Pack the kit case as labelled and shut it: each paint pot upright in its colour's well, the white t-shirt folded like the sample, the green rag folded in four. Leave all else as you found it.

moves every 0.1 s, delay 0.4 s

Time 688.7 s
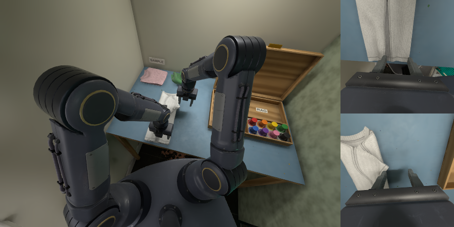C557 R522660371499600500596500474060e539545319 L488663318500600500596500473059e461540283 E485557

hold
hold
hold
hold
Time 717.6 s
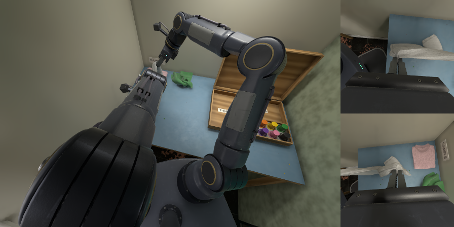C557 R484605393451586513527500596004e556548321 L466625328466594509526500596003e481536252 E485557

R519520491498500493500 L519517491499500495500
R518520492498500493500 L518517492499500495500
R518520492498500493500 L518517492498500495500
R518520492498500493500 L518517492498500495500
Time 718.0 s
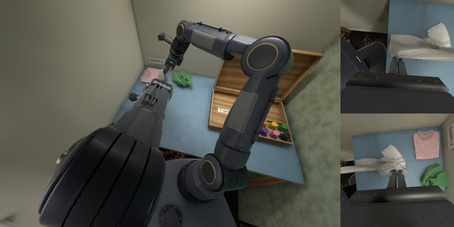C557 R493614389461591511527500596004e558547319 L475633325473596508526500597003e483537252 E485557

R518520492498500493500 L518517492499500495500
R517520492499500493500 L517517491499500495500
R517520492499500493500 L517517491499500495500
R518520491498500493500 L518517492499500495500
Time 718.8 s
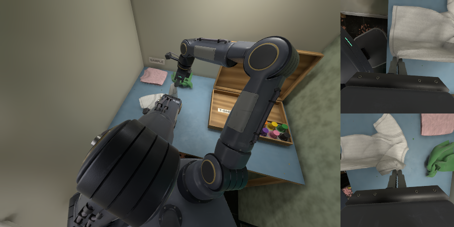C557 R510633383481598505527500596004e560547318 L492649318487599504526500597003e488541257 E485557

R518520492498500493500 L518517492499500495500
R516517493499500494500 L516515493499501495500
R513515493499500495500 L513512494499501496500
R509510495499500496500 L509508495
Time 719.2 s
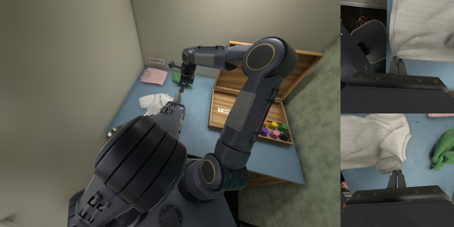C557 R517642380490599503527500596004e560548319 L499656315493600502526500597003e489542259 E485557

R506506496 L506505496500500498500
R502502498
hold
L499500499
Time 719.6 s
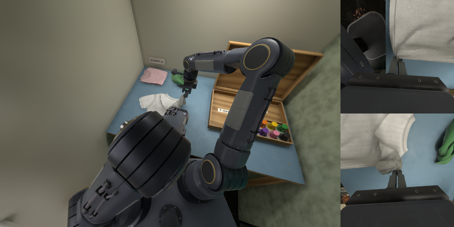C557 R523649378498600500527500596004e559549320 L505663313499600500527500596003e491545263 E485557

hold
hold
hold
hold
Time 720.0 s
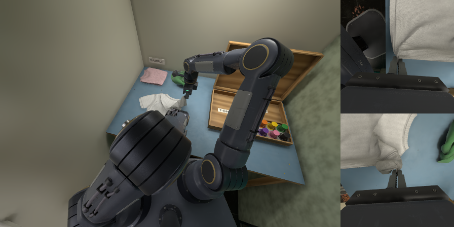C557 R524650377500600500527500596004e559549321 L507664312500600500527500596003e492545263 E485557

hold
R499499499
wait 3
R501500499 L500499499
R503501499 L501500499
R507503498 L503501500
R511505498 L505502500
R514506499 L506502500
R515507498 L506502500
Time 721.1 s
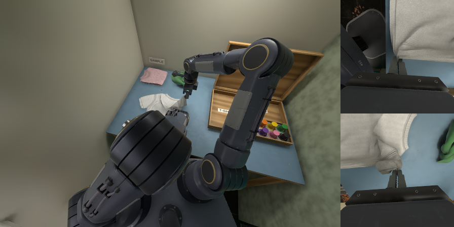C557 R525651377499600500527500596004e559549321 L507664312500600500527500596003e492545263 E485557

R516508498 L506503501
R516508498 L506503501
R516508498500500499500 L506503501
R515508498 L506503500
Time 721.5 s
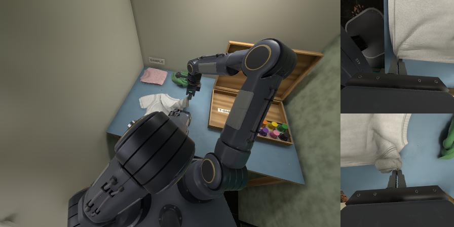C557 R531654377499600500527500596004e562550321 L509665313500600500527500596003e493547264 E485557

R515509498 L506503500
R516509498 L506503500500499500500
R515509498 L506503500
R515509498 L506503500500500500500
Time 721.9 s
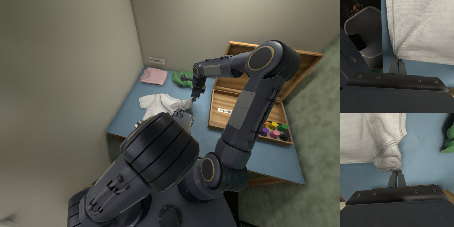C557 R538658377500600500527500596004e564551321 L512667313500600500527500596003e495549264 E485557

R515510498 L505504500
R515510498 L505504500
R514510498 L505503500
R514509498 L505503500
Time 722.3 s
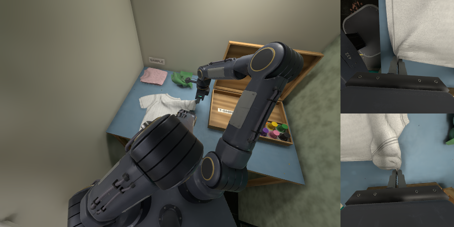C557 R544662376500600500527500596004e567552321 L515668314500600500526500597003e497551265 E485557

R513509498 L505503500
R511508498 L504503500
R508505498 L503502500
R505502499
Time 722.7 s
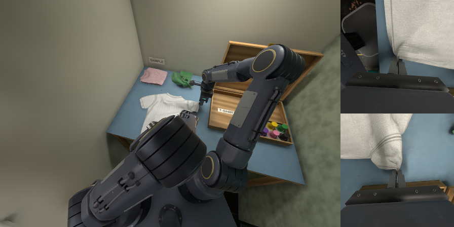C557 R550666376500600500527500596004e569554322 L517670314500600500526500596003e499552265 E485557

L500500499
hold
R499499499
hold
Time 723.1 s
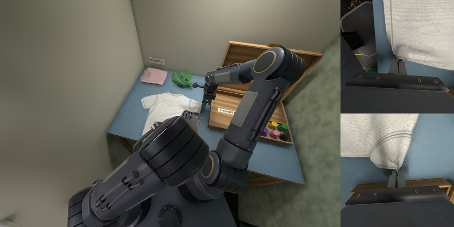C557 R554669375500600500527500596004e571556322 L519671315500600500526500596003e500554266 E485557

hold
R498493499 L499497499
R497487499 L498496499
R495484500 L497495498
R493483500 L497494498e500498496
R490481500 L496493499
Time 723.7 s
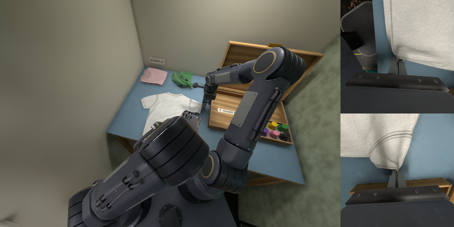C557 R555670375500600500527500596004e571556322 L519671315500600500526500596003e500554266 E485557

R487480500500500498500 L495493499500500499500
R484480501499500496500 L493494499499500496500
R481480502498500494500 L493494499498500493500
R478481502498500492500 L492493498498500492500
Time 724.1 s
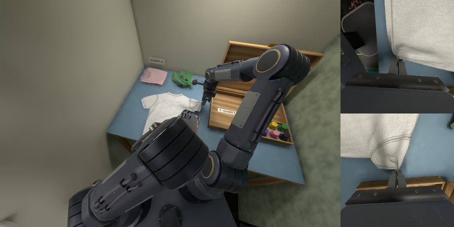C557 R552663376500600500527500596004e570553320 L518669315500600500526500596003e499553265 E485557

R475483502498499491500 L491494498498500492500
R472484502497500491500e480503510 L489494498497500492500
R469487503497500492500 L488495498497500491500
R468491503498500492500 L488496498498500491500
